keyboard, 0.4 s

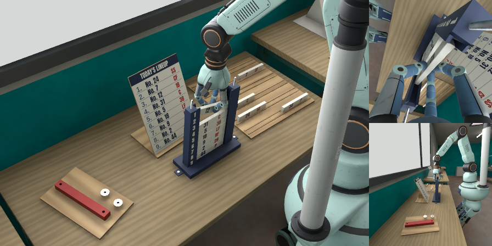R 109 820 941, 1 100 -1, -64 1 77, 9, tips 0 -16 147, 9 6 144, -9 6 145. Base. Camera 1036, 2 69 72, 100 -3 0

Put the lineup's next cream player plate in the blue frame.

> a1 f20 s1 x9 thumb 0 -11 6 index -1 7 1 middle 0 8 3
